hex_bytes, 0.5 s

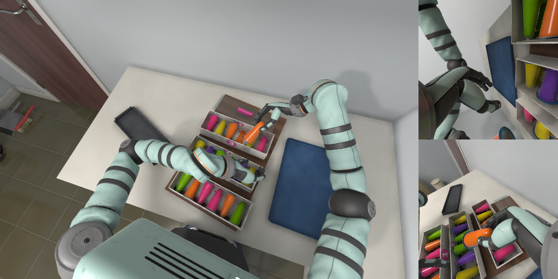R 138 557 306, -61 60 -52, -33 40 85, 17, tips 13 24 104, 17 54 105, 3 54 106. L 108 595 180, 47 66 59, -75 -6 66, 34, tips 12 -16 104, 18 -63 105, 3 -62 105. Base. Camera 760, -4 91 42, 100 5 0

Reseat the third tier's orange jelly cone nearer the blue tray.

84761C8DE7966FC7E5F7C8008008008008008008008008006158F57A67DD8F28148878008178007FE7DE7FE8007E4804800800800
